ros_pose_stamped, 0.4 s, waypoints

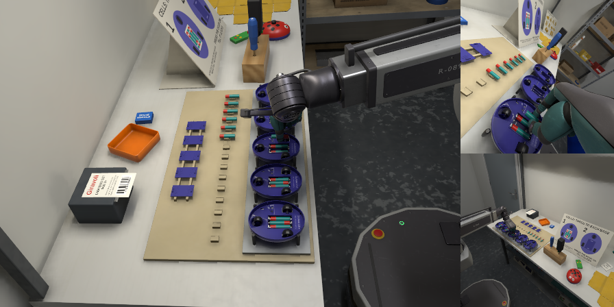R 554 7 80, 0 0 -100, -1 -100 0, 0, tips 16 38 121, 16 59 122, 7 33 74, -8 29 68, -17 31 60. Base. Camera 546 790 778, 13 -71 -69, -99 -8 -10
pose: {position: {x: 0.5541, y: 0.0072, z: 0.0799}, orientation: {x: 1.000, y: -0.003, z: 0.000, w: 0.000}}
gripper: {position: 0.0000}
thumb: {thumb_x: 0.0164, thumb_y: 0.0376, thumb_z: 0.1213}
index: {index_x: 0.0163, index_y: 0.0586, index_z: 0.1216}
middle: {middle_x: 0.0067, middle_y: 0.0330, middle_z: 0.0741}
ring: {ring_x: -0.0079, ring_y: 0.0290, ring_z: 0.0678}
little: {little_x: -0.0168, little_y: 0.0306, little_z: 0.0600}
base: {forward: 0.0000, left: 0.0000, turn_left: 0.000}

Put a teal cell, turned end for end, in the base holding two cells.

pose: {position: {x: 0.5568, y: 0.0145, z: 0.0612}, orientation: {x: 0.999, y: -0.031, z: -0.002, w: -0.030}}
thumb: {thumb_x: 0.0175, thumb_y: 0.0444, thumb_z: 0.1187}
index: {index_x: 0.0167, index_y: 0.0543, index_z: 0.1206}
middle: {middle_x: 0.0066, middle_y: 0.0331, middle_z: 0.0742}
ring: {ring_x: -0.0082, ring_y: 0.0292, ring_z: 0.0666}
little: {little_x: -0.0160, little_y: 0.0309, little_z: 0.0617}
base: {forward: -0.0001, left: 0.0001, turn_left: 0.000}
